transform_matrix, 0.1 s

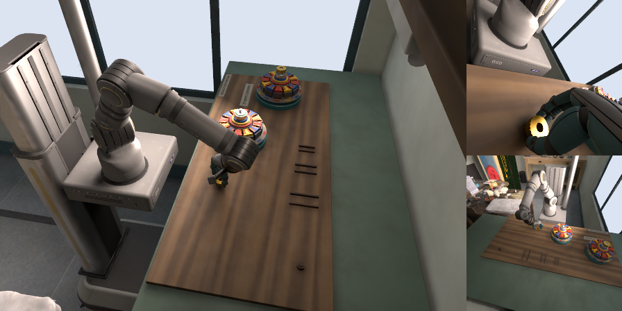R 388 -51 27, 0 0 -100, -59 81 0, 27, tips 13 20 104, 20 58 105, 6 59 105. Base. Camera 545 -699 765, -13 71 -69, 98 18 0
matrix: -0.807 -0.591 0.002 0.388 -0.591 0.807 -0.002 -0.051 -0.001 -0.003 -1.000 0.027; gripper: 0.027; thumb: 0.013 0.020 0.104; index: 0.020 0.058 0.105; middle: 0.006 0.059 0.105
base: 0.000 0.000 0.000

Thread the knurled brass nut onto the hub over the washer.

matrix: -0.807 -0.591 0.002 0.388 -0.591 0.807 -0.002 -0.050 -0.001 -0.003 -1.000 0.031; gripper: 0.012; thumb: 0.014 0.032 0.102; index: 0.019 0.051 0.104; middle: 0.005 0.052 0.103
